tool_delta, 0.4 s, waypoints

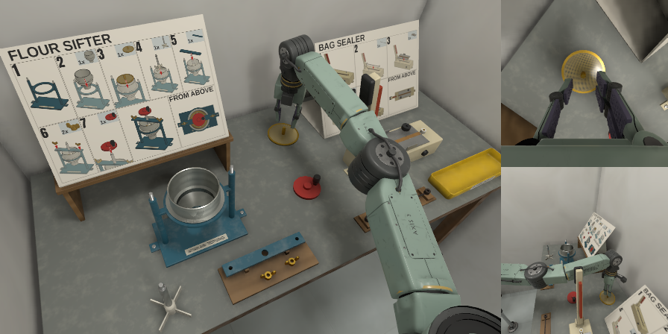R 143 682 791, 3 99 12, 95 0 -30, 40. Base. Camera 756, 3 76 65, 100 -4 0

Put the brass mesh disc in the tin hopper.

R500497545500500500500 B500500500
